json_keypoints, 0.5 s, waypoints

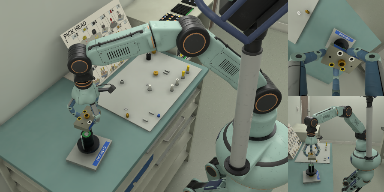R 377 472 198, 0 -1 -100, -35 94 -1, 61, tips 0 -37 143, 34 20 143, -34 20 144. Base. Camera -285 889 1041, 49 -52 -70, -72 -69 1
{"arm": {"points": [377.0, 472.8, 318.3, 390.8, 433.6, 198.7, 362.5, 509.5, 198.0], "thumb": [0.0, -36.6, 142.7], "index": [33.9, 19.8, 143.2], "middle": [-34.4, 19.8, 143.5]}, "base": [0.0, 0.0, 0.000]}

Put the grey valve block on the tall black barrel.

{"arm": {"points": [376.0, 490.6, 292.6, 388.5, 459.7, 172.5, 362.8, 521.9, 172.7], "thumb": [0.0, -26.6, 139.7], "index": [14.2, 12.0, 137.1], "middle": [-13.4, 12.8, 136.5]}, "base": [0.1, -0.2, 0.000]}
